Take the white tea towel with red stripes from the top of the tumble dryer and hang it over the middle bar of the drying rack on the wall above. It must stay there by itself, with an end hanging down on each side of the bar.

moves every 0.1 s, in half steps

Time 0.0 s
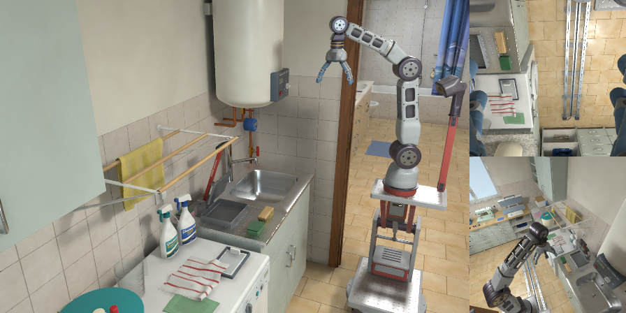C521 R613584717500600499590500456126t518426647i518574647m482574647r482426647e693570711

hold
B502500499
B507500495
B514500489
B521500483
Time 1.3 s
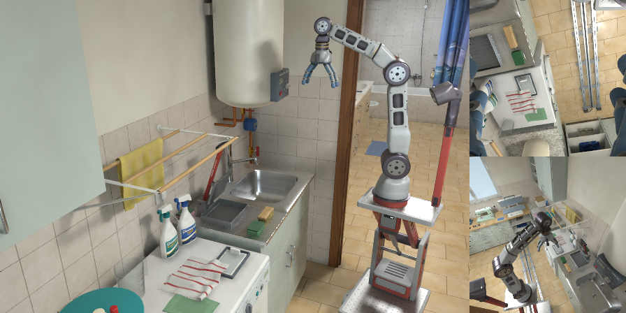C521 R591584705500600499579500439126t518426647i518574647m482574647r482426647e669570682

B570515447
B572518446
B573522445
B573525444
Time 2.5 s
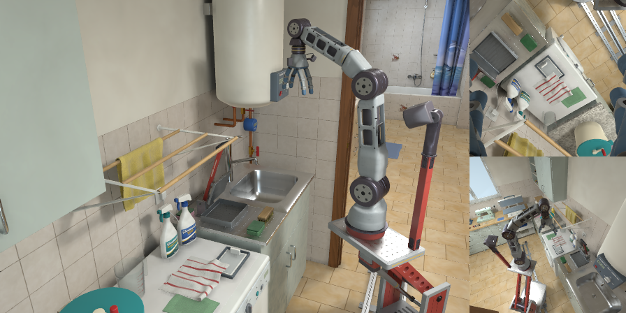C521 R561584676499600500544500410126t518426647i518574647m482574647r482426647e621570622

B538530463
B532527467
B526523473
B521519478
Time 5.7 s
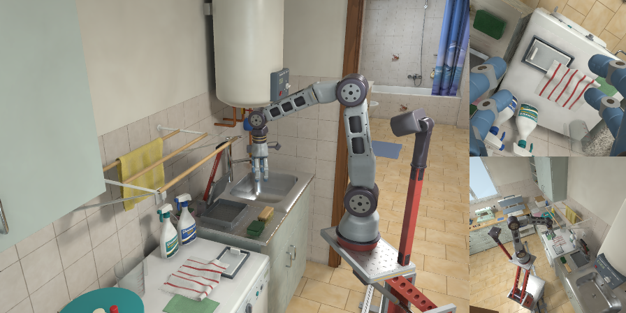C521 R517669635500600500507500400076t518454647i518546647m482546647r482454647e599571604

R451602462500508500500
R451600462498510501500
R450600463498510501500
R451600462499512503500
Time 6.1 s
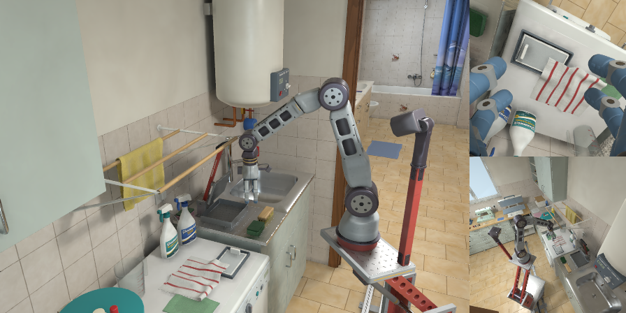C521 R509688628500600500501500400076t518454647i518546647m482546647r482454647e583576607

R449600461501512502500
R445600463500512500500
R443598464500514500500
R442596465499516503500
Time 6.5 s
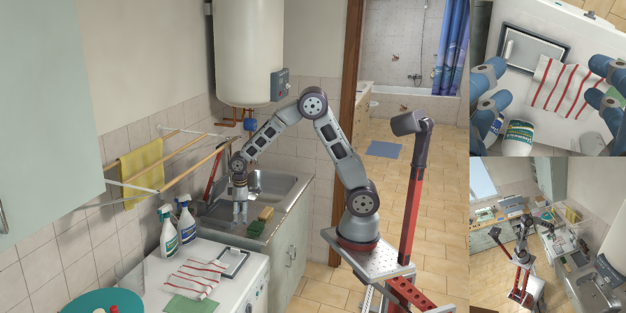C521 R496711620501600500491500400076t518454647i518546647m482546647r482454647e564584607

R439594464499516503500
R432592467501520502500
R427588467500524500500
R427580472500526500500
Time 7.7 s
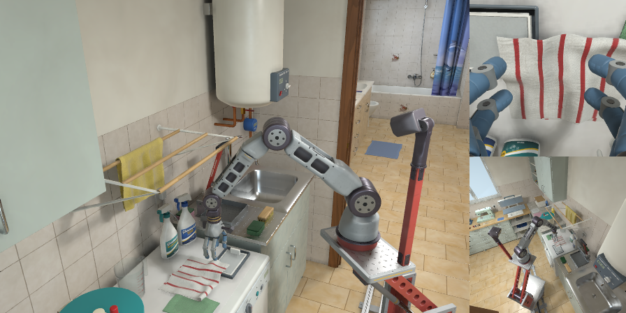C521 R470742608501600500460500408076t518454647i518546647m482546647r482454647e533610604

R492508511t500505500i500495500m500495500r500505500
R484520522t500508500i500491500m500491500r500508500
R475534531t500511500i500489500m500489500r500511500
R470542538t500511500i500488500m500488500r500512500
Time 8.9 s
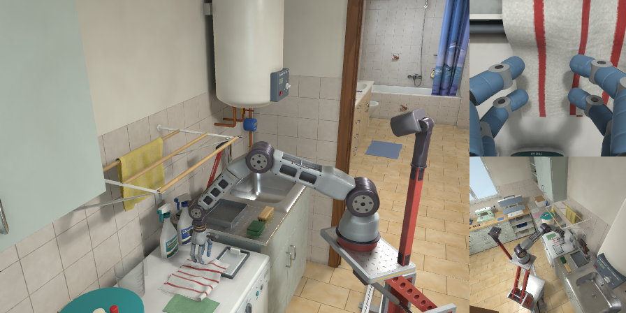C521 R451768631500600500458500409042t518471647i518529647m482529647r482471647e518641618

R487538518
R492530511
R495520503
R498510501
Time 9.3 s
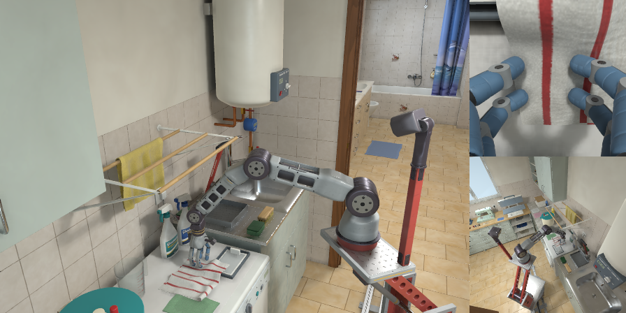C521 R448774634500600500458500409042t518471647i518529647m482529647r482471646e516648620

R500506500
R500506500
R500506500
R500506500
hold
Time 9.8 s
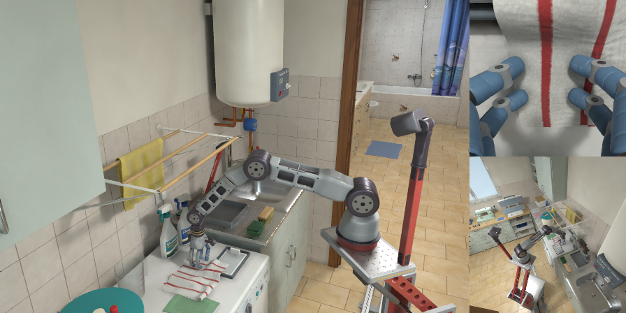C521 R448775634499600500458500409041t518471647i518529647m482529647r482471646e516649620

hold
R502506499
hold
Ri500501500r500500501
hold
Rt500502500i500499500m500498500r500501501
Rt500505500i500495500m500495500r500504500
Rr500505500
Rt500505500i500495500m500495500r500505500
Rt500505500i500495500m500495500r500505500
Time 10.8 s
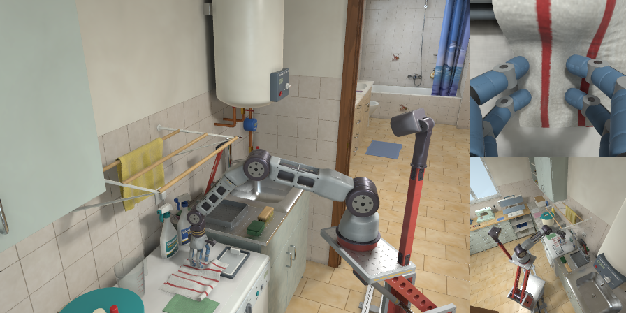C521 R448775634499600500458500409033t518476647i518525646m482525647r482475647e516649619

Rt500505500m500495500r500505500
R502504499t500505500i500495500m500495500r500505500
Rt500505500i500495500m500495500r500505500
R500506500t500505500m500495500r500505500
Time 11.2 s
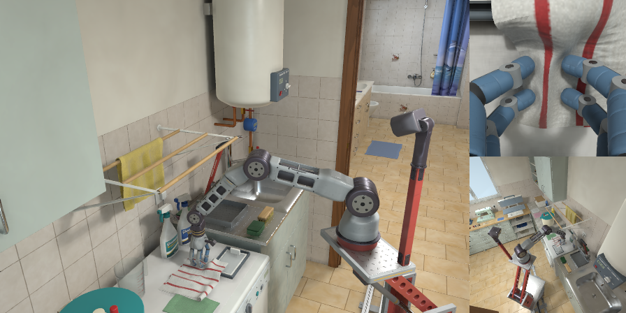C521 R448775634499600500458500409024t518481647i518521646m482521647r482479647e516648619

Rt500505500i500495500m500495500r500505500
Rt500505500i500495500m500495500r500505500
Rt500505500m500495500r500505500
R502504499t500505500i500495500m500494500r500505500
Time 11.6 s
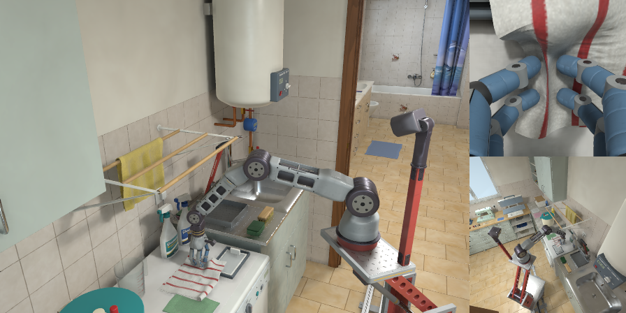C521 R448775634499600500458500409012t518487647i518516647m482516647r482484647e516649620

Rt500505500i500495500m500494500r500505500
R502506499t500505500i500495500m500494500r500505500
Rt500506500i500494500m500494500r500505500
Rt500506500i500494500m500494500r500505500
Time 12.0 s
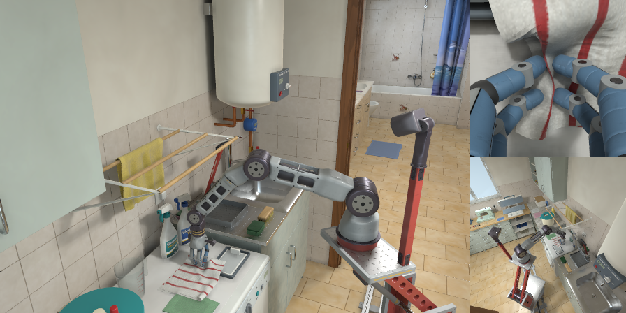C521 R448775634499600500458500409004t518492647i518512647m482511647r482488647e516649620

R502506499t500506499i500494499m500493499r500506499
R502506499t500501499i500492499m500492499r500506500
Ri500497499m500493499r500506500
R502506499m500492499r500507499
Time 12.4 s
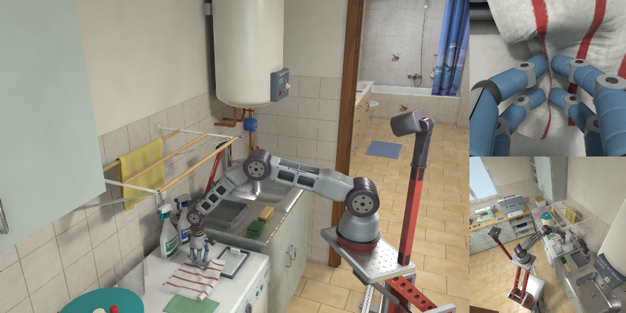C521 R448775634500600500458500409001t518493647i518510648m482508648r482490648e516648620

R502506499t500509496i500488494m500488494r500511494
R502506499t500520490i500473485m500473483r500526484
Rt500529482i500461473m500460470r500539472
Rt500530480i500458469m500458467r500542469
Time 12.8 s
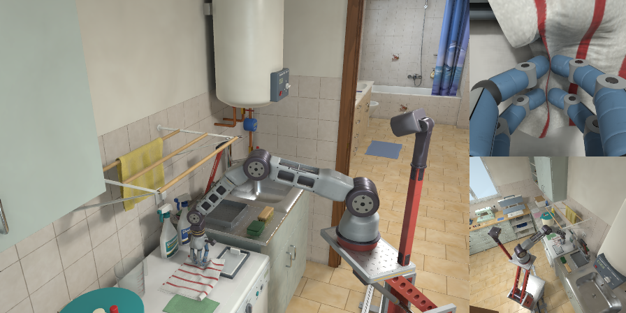C521 R448775634499600500458500409000t518495647i518510647m482506647r482490647e516648620

Rm500459468
hold
Rr500542470
hold
R502502499
R507492496
R514476493
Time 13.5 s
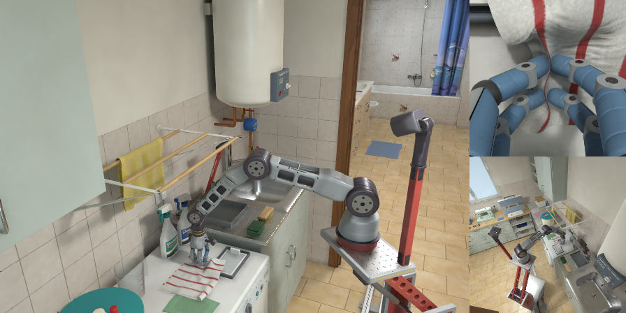C521 R449774634500600500458500409000t518495646i518510647m482506647r482491647e516648619

R523454488
R529438483501502502500
R534428478500508504500
R532426475499516507500
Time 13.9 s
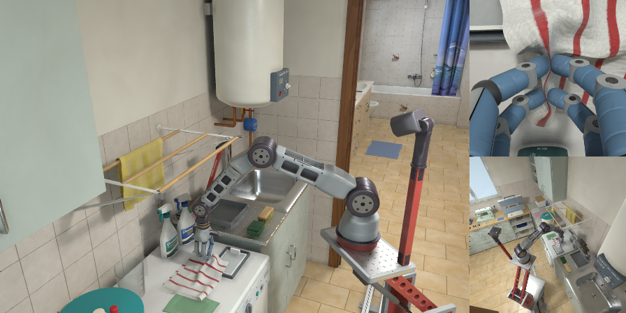C521 R455761630497600500455499411000t518495646i518510647m482506647r482491647e521634617

R531426473498524510500
R532426470500532513500
R533422468501536515500
R532418466501536515500
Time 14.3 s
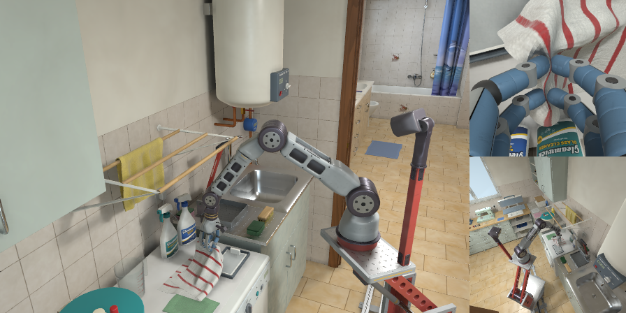C521 R462746624488599502437494423000t519495646i518510647m482506647r482491647e530616613

R532416466501536515500
R533416468501536515500
R534414465501536515500
R531414464499536516500
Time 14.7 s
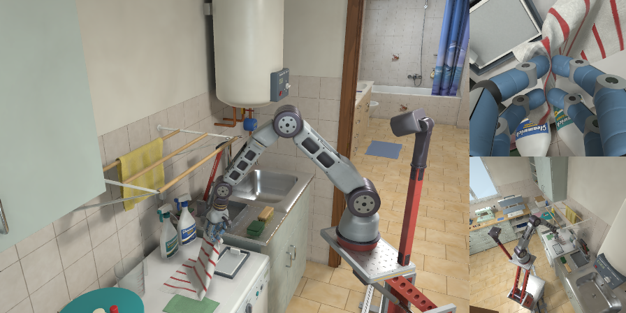C521 R467731618479598507422487439000t519495646i518510647m482506647r482491647e543599606

R529412465499536516500
R528410468499534516500
R527408469499534516500
R524408472498532519500
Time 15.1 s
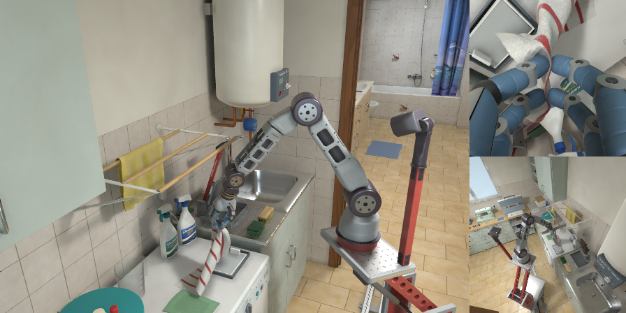C521 R474710611468594513411476462000t519495646i518510647m482506647r482491647e559587600

R520412474497528524500
R519414475492526529500
R517414476493524530500
R516412478493524530500
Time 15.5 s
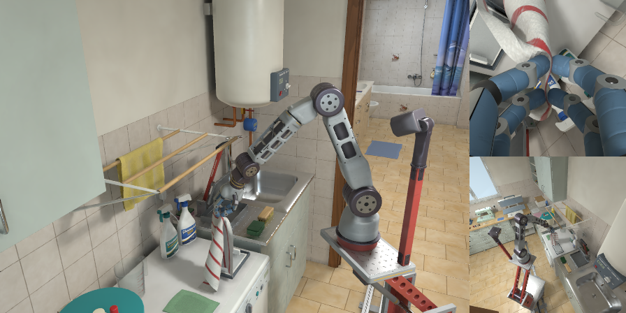C521 R477692606453587517412457479000t519495646i518510647m482506647r482491647e576577597

R515408477493524530500
R513406478491524531500
R513406478491524531500
R512406480493524530500
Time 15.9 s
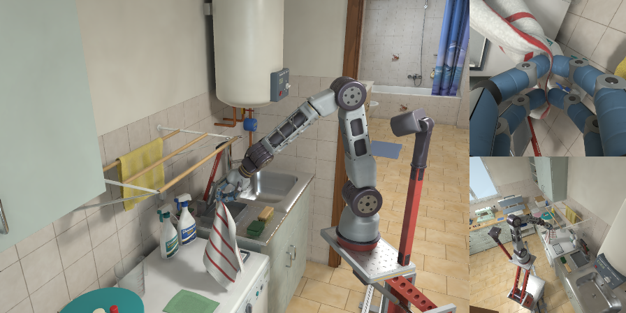C521 R480672601438576521422438496000t519495646i518509647m482506647r482491647e594572595

R512406478493524530500
R512406478494524532500
R512406478492524533500
R512406478491524531500
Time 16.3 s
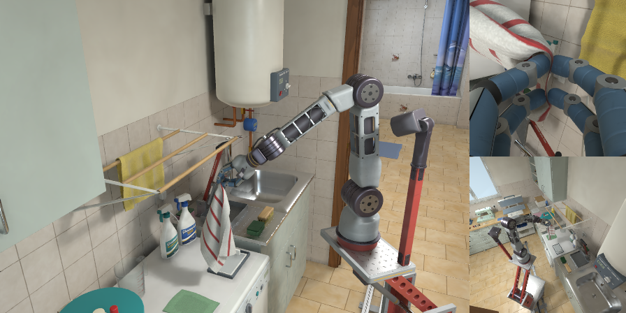C521 R482653597427562529438422511000t520495646i518509647m482506647r482491647e608570596

R510416479494522528500
R509426482495518525500i500459470m500459469
R506444486496514518500
R505458493496510513500
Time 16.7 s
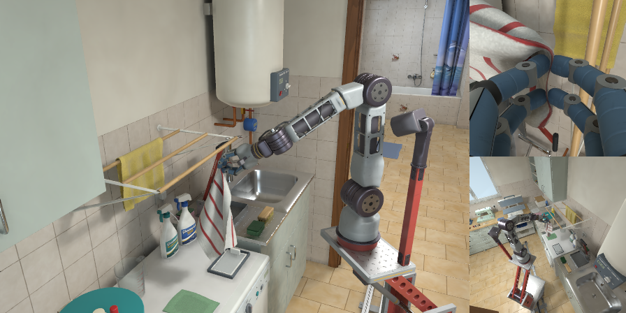C521 R484638594422552536453414520000t520495646i518509647m482506647r482491647e615570597

R500480496
hold
R500500500501500502500
hold
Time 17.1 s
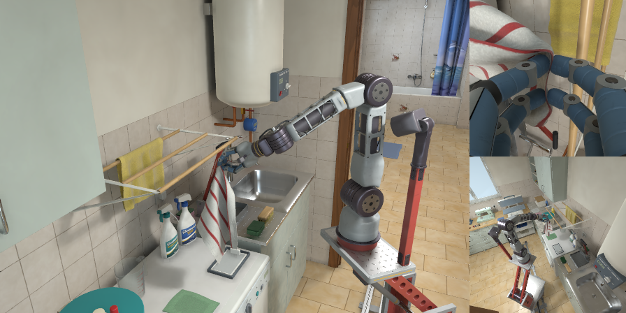C521 R484637594422550537455413522000t520495646i518509647m482506647r482491647e616570597

hold
hold
hold
hold
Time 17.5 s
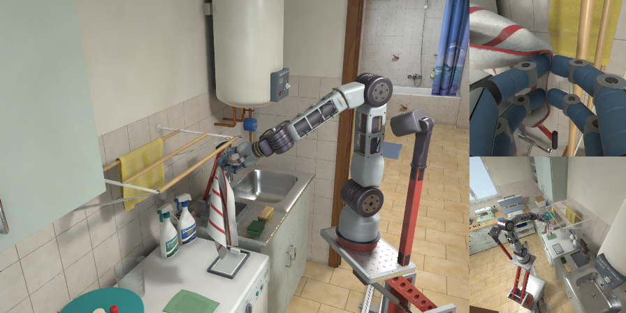C521 R484637594422550537455413521000t520495646i518509647m482505647r482491647e616570597

hold
hold
hold
hold
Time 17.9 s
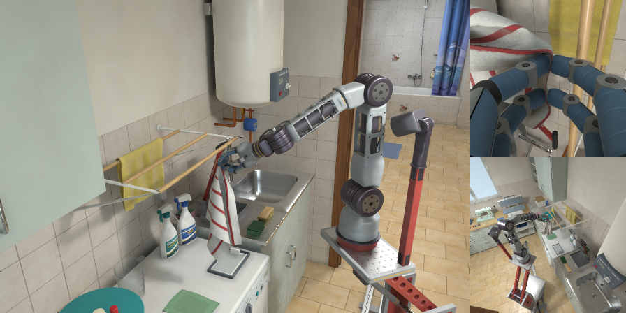C521 R484637594422550537455413521000t520495646i518509647m482505646r482491647e616570597

hold
hold
hold
hold
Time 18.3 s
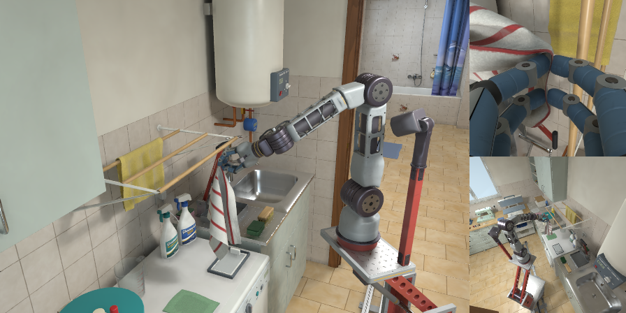C521 R484637594422550537455413521000t520495646i518509647m482505646r482491647e616570597

hold
hold
hold
hold
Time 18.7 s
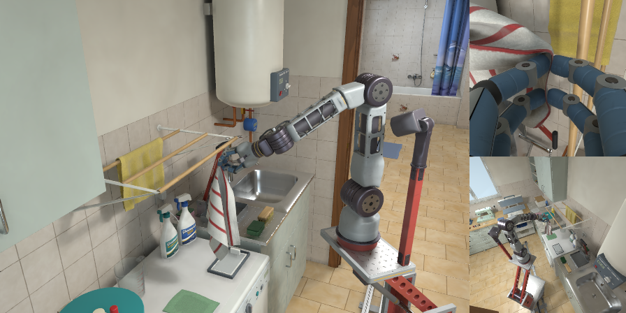C521 R484637594422550537455413521000t520495646i518509647m482505646r482491647e616570597

hold
hold
hold
hold
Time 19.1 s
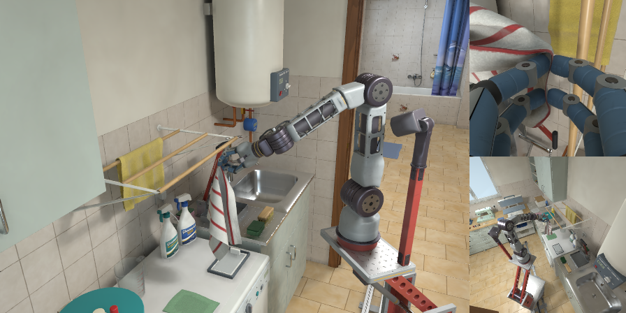C521 R484637594422550537455413521000t520495646i518509647m482505646r482491647e616570597

hold
hold
hold
hold
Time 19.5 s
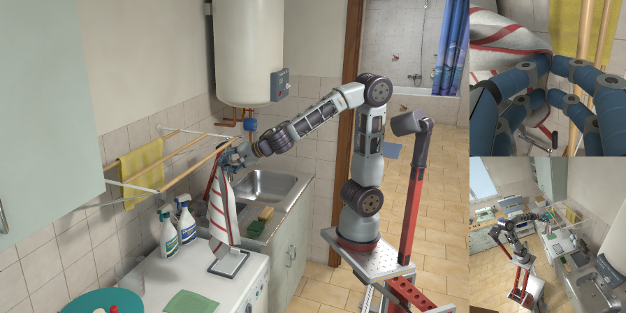C521 R484637594422550537455413521000t520495646i518509647m482505646r482491647e616570597

hold
hold
hold
hold
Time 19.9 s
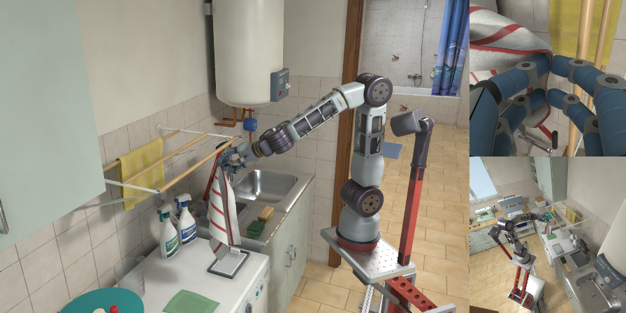C521 R484637594422550537455413521000t520495646i518509647m482505646r482491647e616570597

hold
hold
hold
hold
hold
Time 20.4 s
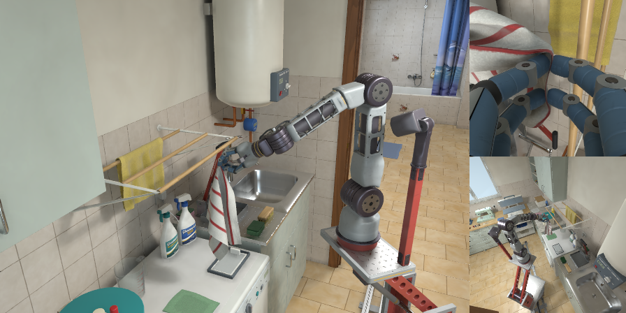C521 R484637594422550537455413521000t520495646i518509647m482505646r482491647e616570597

hold
hold
hold
hold
